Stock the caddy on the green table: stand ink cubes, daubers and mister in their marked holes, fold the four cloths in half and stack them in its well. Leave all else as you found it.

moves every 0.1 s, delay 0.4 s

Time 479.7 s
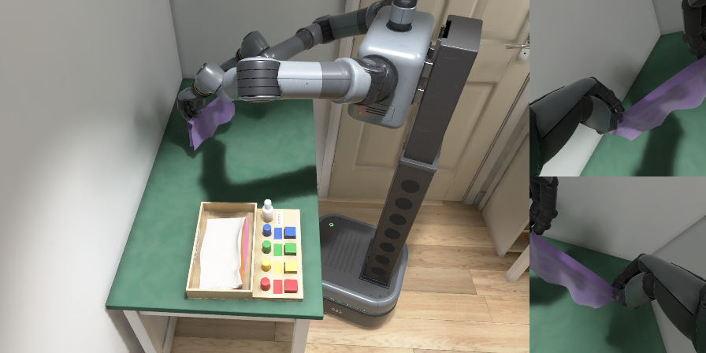C546 R475714567501600499418501557000t517546621i525558624m506557624r487553621e564681612 L448714529500600500582500443000t516454620i525441624m506442623r487445621e503625441

hold
hold
hold
hold
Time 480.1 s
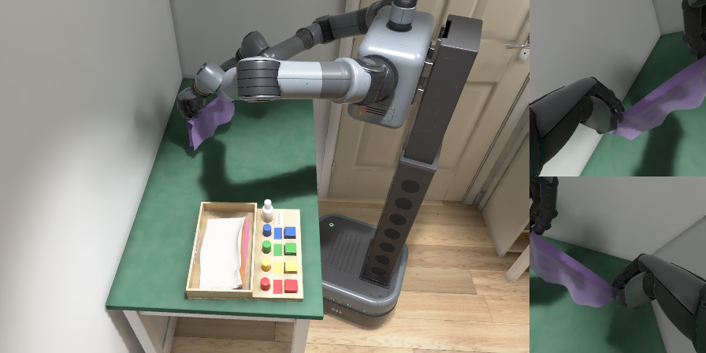C546 R475714567501600499417501556000t517546621i525558624m506557624r487553621e564681612 L448714529500600500582500443000t516454620i525441624m506442623r487445621e503625441

hold
hold
hold
hold
hold
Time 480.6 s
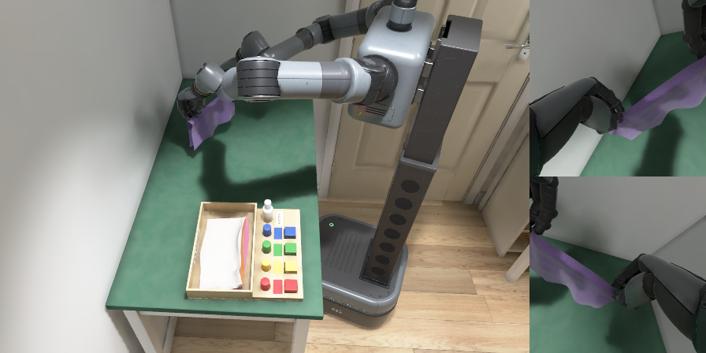C546 R475714567501600499417501556000t517546621i525558624m506557624r487553621e564681612 L448714529500600500582500443000t516454620i525441624m506442623r487445621e503625441

B500500504
B500500514
B500500527
R500500498 L500500498 B500500539
B500500549
R500499497 L500500497 B500500558
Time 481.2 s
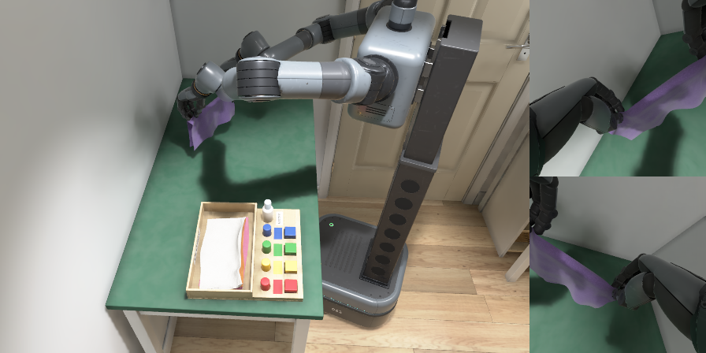C546 R475714567501600499417501556000t517546621i525558624m506557624r487553621e564681612 L448714529500600500582500443000t516454620i525441624m506442623r487445621e503625441

B500500565
B500500570
B500500575
R500500499 L501499499 B500500578
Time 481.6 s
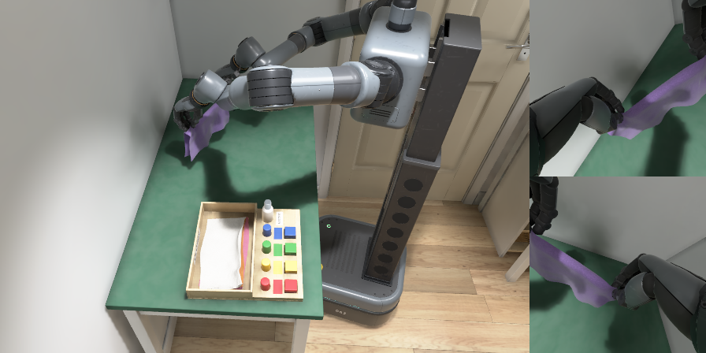C546 R470715553501600499412501547000t517546621i525558624m506557624r487553621e554681607 L447714512500600500588500452000t517454620i525441624m506442623r487445621e511625430

B500500579
B500500578
B500500574
B500500570
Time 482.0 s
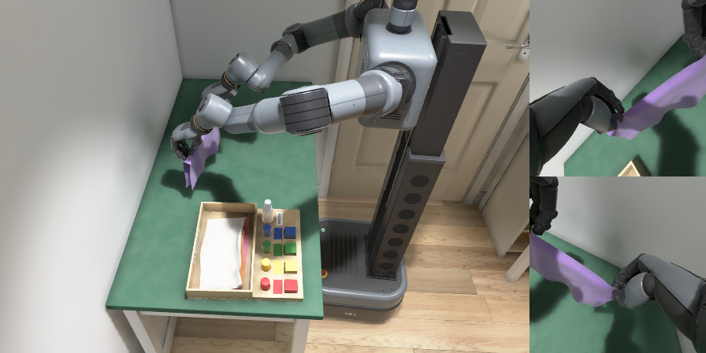C546 R464714522501600499404501528000t517546621i525558624m506557624r487553621e534681593 L450714478500600500596500472000t517454620i525441624m506443623r487445621e530625411

Lr500501500 B500500564
B500500555
R500500501 L499500501 B500500546
R500500502r500499500 B500500536
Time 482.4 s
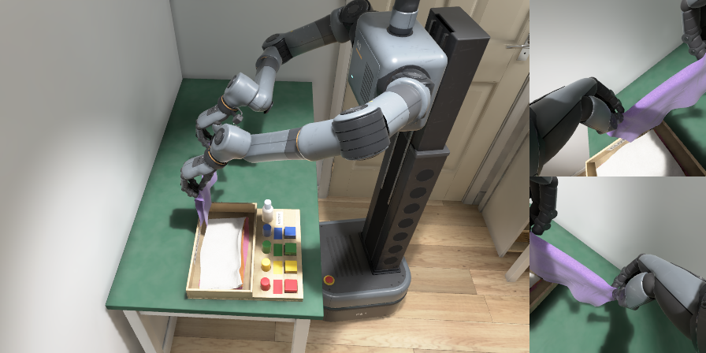C546 R464714492501600500400501508000t517546620i524558624m506557624r487553621e517681573 L460714445500600500600500492000t517454620i525441624m506443623r487445621e555625395

L499500502m500508497 B500500524
B500500513
R499500502 L499499502
Lt504476487
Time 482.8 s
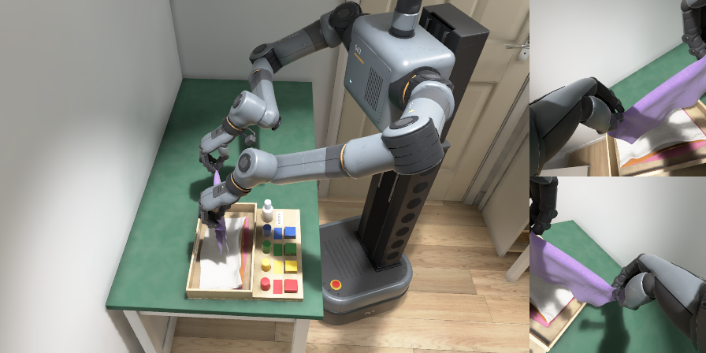C546 R470714465501600500401501489000t516546620i524558624m506557624r487553621e507681556 L475714419500600501599500510000t517454620i525441624m506443623r487446621e575625387

hold
hold
hold
hold
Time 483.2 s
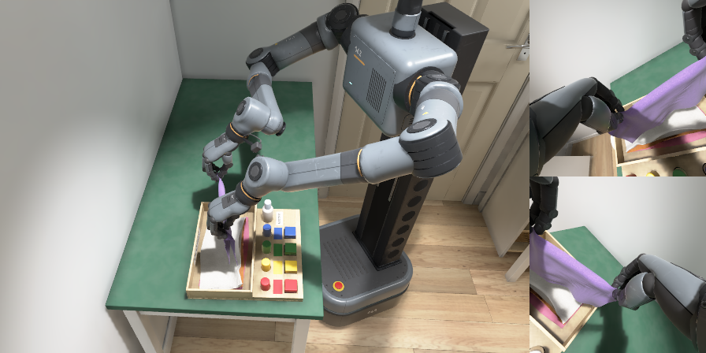C546 R473715457501600500401501483000t516546620i524558624m506557624r487552621e505681551 L481714411500600501599500517000t517454620i525441624m506443624r487446621e581625386

hold
hold
hold
hold
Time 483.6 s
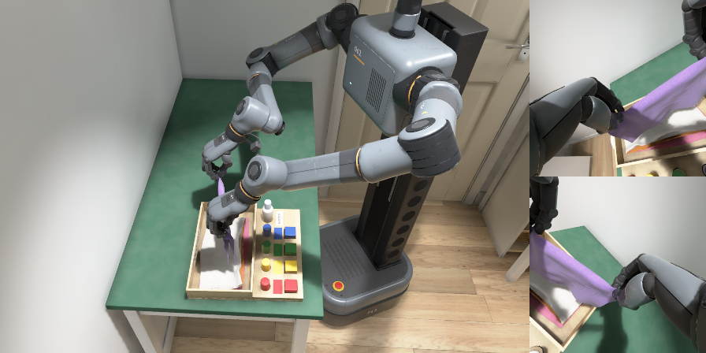C546 R473715457501600500401501483000t516546620i524558624m506557624r487552621e505681552 L480713411500600500599500517000t517454620i525441624m506443624r487446621e581625386

hold
hold
hold
hold
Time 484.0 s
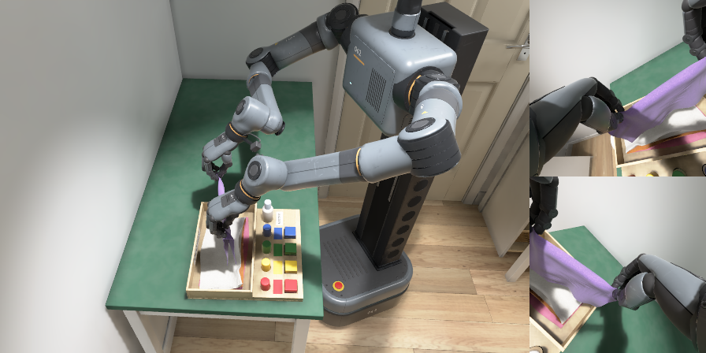C546 R473715457501600500401501483000t516546620i524558624m506557624r487552621e505681552 L480713411500600500599500517000t517454620i525441624m506443624r487446621e581625386

R498500500 L498500500
R496500499500501500500 L495500499500501500500
R494500498500502500500 L491500498500502500500
R492500497500502500500 L488500497500502501500
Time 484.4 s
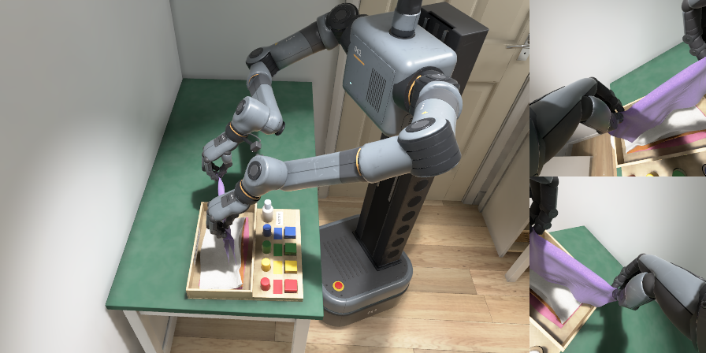C546 R473715457501600500401501483000t516546620i524558624m506557624r487552621e505681552 L480713411500600500599500517000t517454620i525441624m506443624r487446621e581625386

R490500497500502500500 L486500496500502501500
R488500497500503501500 L484500495500503500500
R486500496500503501500 L482500495500503500500
R484500495500503500500 L480500495499503501500
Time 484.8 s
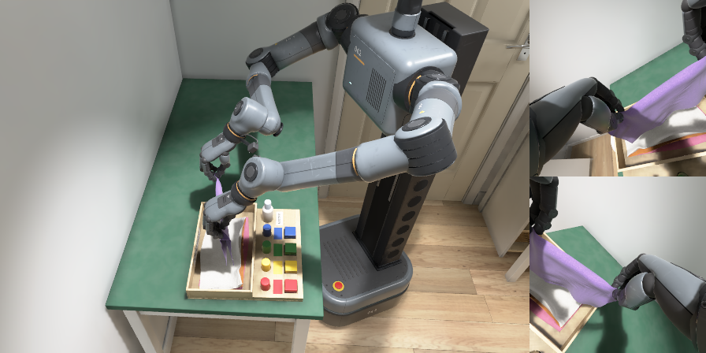C546 R471715457501600500401501484000t516546620i524558624m506557624r487552621e505681551 L478714411500600500599500515000t517454620i525441624m506443624r487446621e579625387

R483500494500504500500 L480500495499503501500
R484501495500504500500 L481500495500503501500e484499510
R486501495 L481500494500503500500
R486500496499502501500 L480500495500503500500
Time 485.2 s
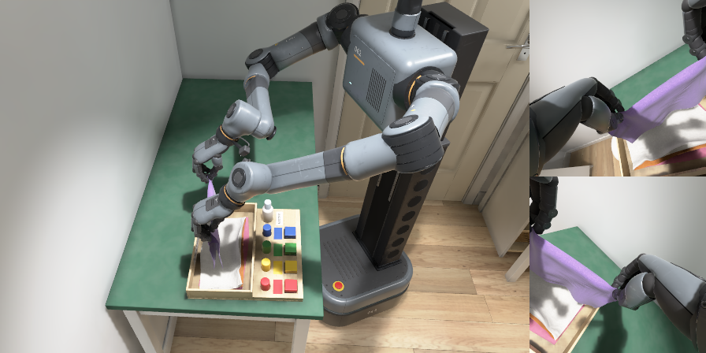C546 R465715455501600500401501489000t516546620i524558624m506557624r487552621e505680548 L470714408500600501599500511000t517454620i525441624m506443624r487446621e574625389

R486500496499503501500 L480501495500503500500
R484500495500503500500 L480500494499503501500
R483500494500503500500 L481500494499502501500
R484500494500503501500 L481500495500502500500
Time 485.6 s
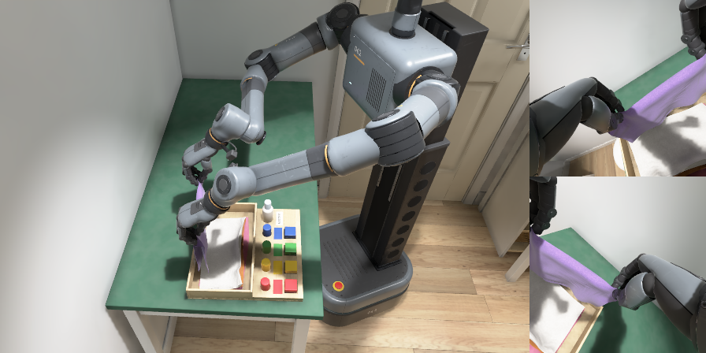C546 R459715453501600500400501493000t516546620i524558624m506557624r487552621e505678543 L463714406499600500600501507000t517454620i525441624m506443624r487446621e567625394

R486500495500503501500 L481500495500503500500
R488500496500502500500 L482500496
R490500497500502500500 L485500496499502500500
R491500498500502500500 L488500497
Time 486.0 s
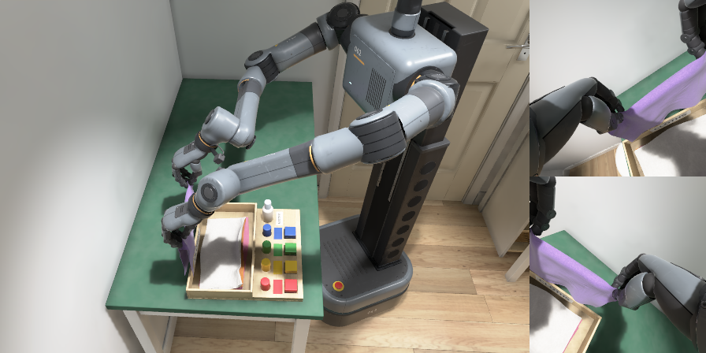C546 R451715450501600500400501498000t516546620i524558624m506557624r487552621e505676538 L453714404499600500600501502000t517454620i525441624m506443624r487446621e560628398

R493500498 L491500498500502501500
R495500498500501501500 L494500498
hold
hold
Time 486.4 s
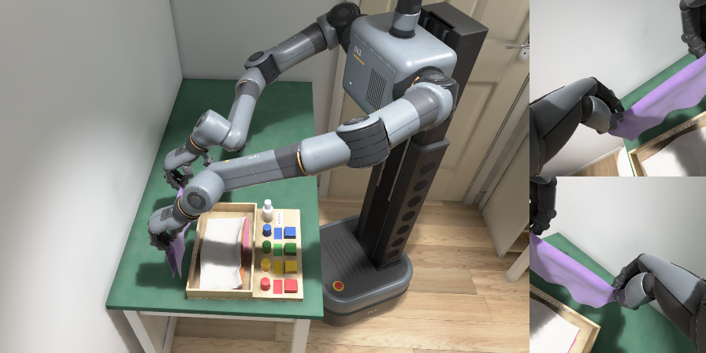C546 R447715449501600500400501501000t516546620i524558624m506557624r487552621e505674534 L446714402499600500600501499000t517454620i525441624m506443624r487446621e555635401

hold
hold
hold
hold
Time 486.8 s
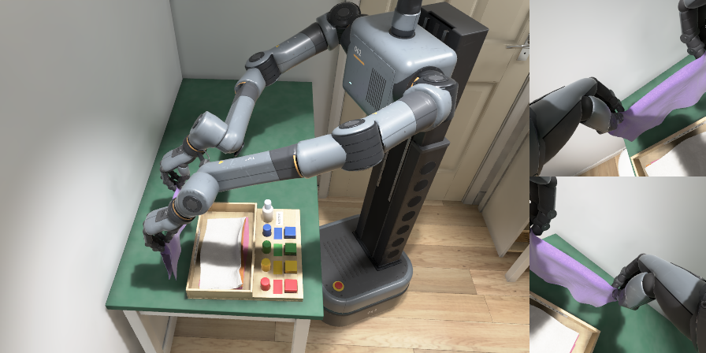C546 R444715448500600500400500503000t516546620i524558624m506557624r487552621e505673532 L443715402499600500600501497000t517454620i525441624m506443624r487446621e553638403

hold
hold
hold
hold
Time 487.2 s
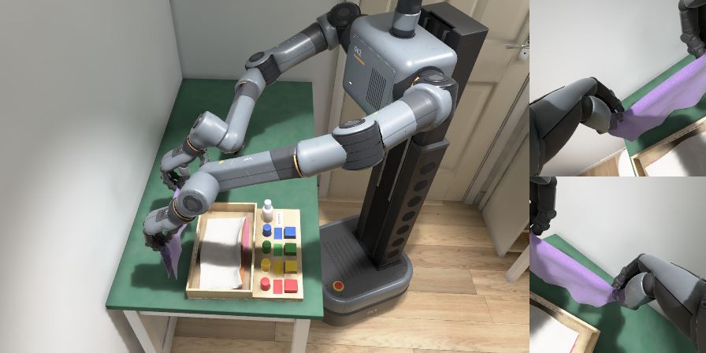C546 R444715448500600500400500503000t516546620i524558624m506557624r487552621e505674532 L443715402499600500600501497000t517454620i525441624m506443624r487446621e553638403

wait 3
R500502500e498497500 L500502499
R501505500 L500505499
R501508500 L501509499
R501512499 L501511499
R502514499 L502514499e497505502
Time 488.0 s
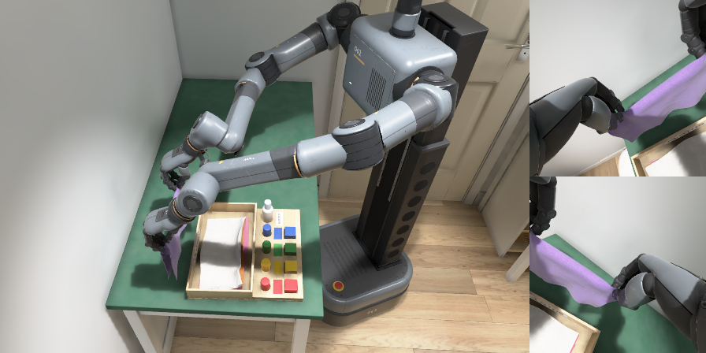C546 R444715448500600500400500503000t516546620i524558624m506557624r487552621e505674532 L443715402499600500600501497000t517454620i525441624m506443624r487446621e553638403

R504516498 L503516499e499504502
R507517499 L507517499
R510516499 L511516498
R514513499 L514512498
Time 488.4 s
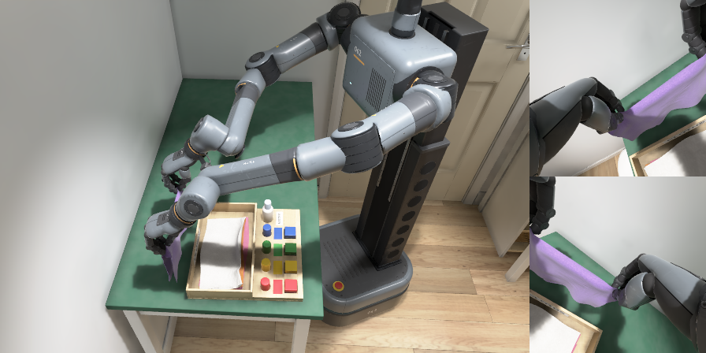C546 R445719448500600500400500503000t516546620i524558624m506557624r487552621e506674532 L443718401499600500600501497000t517454620i525441624m506443624r487446621e553640403

R517510500 L517510499
R518509500500500499500 L518509500
R518508500 L518508500
R518509500 L518508500
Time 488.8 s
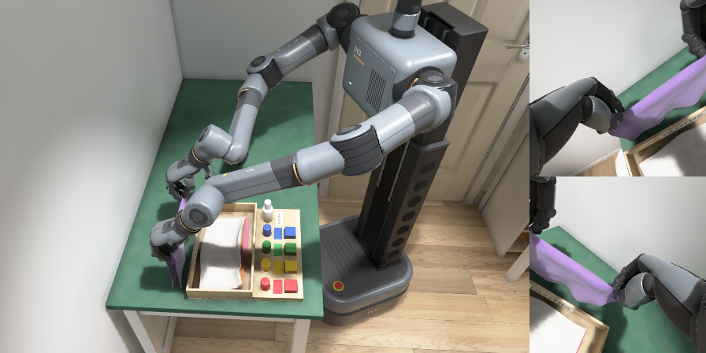C546 R447726447500600500400500503000t516546620i524558624m506557624r487552621e507677531 L446725400499600500600501497000t517454620i525441624m506443624r487446621e553642402

R518508500 L519509500500500499500e513498489
R518509500 L519509500e515503487
R518509499 L519509499e513504488
R518509499 L518509500
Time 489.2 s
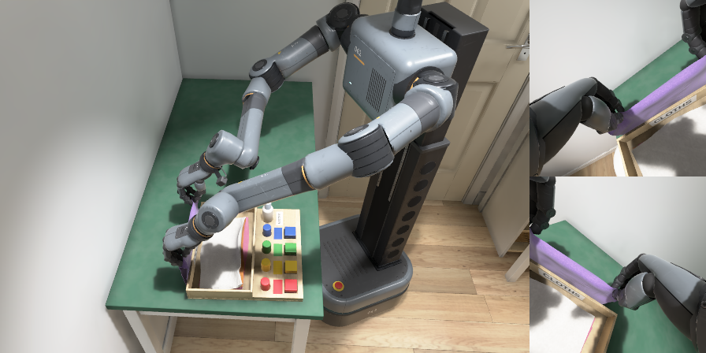C546 R455730447501600500400501503000t516546620i524558624m506557624r487552621e509681533 L453729400498600500600502497000t517454620i525441624m506443624r487446621e557638399

R518509500 L518510500
R518509500 L518510500
R518510500e503505503 L518510500
R517510499e502503502 L517510499
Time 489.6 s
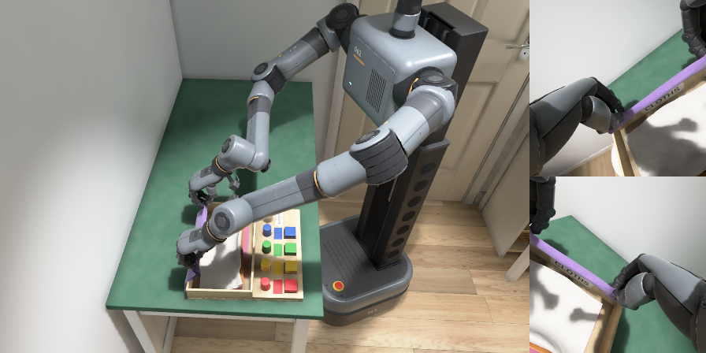C546 R463734447501600500400501503000t516546620i524558624m506557624r487552621e510685535 L461733400499600500600501497000t517454620i525441624m506443624r487446621e563639394

R517511499 L517511499
R516512500 L517512500
R516512500 L516512500
R516512500 L516513500
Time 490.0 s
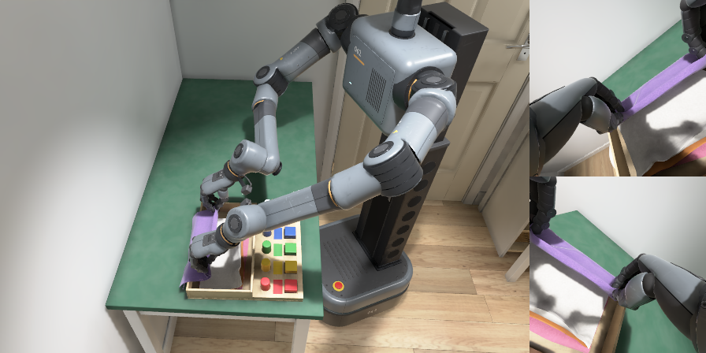C546 R470738447501600500400501503000t516546620i524558624m506557624r487552621e512688536 L469737400499600500600501497000t517454620i525441624m506443624r487446621e569642389

R515512500 L515513500
R514512500 L515512499
R514511499 L514511500
R513510500 L512510500
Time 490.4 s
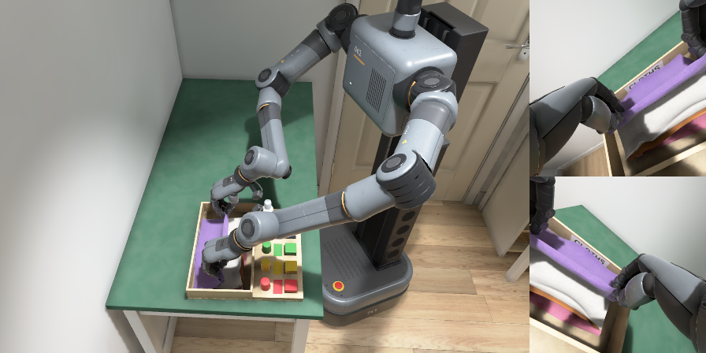C546 R478744446501600500400501503000t516546620i524558624m506557624r487552621e514691536 L476742399499600500600501497000t517454620i525441624m506443624r487446621e576646385

R510508500 L510508500
R507505500 L508506500
R505504500 L505504500
L503502500
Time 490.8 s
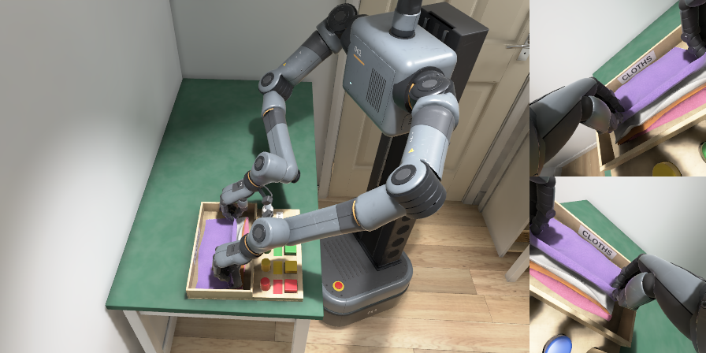C546 R484749446501600500400501503000t516546620i524558624m506557624r487552621e516694536 L483748399499600500600501497000t517454620i525441624m506443624r487446621e581651383

hold
hold
hold
hold
